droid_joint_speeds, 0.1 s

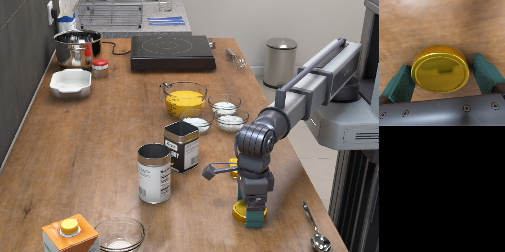R joints -54 117 117 0 -90 54, 422 514 13, 0 0 -100, 0 -100 0, 94. Torso joints 626. Camera 665 1523 738, -9 -89 -44, -100 9 2

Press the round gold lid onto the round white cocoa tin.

[0.00, 0.000, 0.000, 0.00, 0.00, 0.00, 0.43, -0.008]
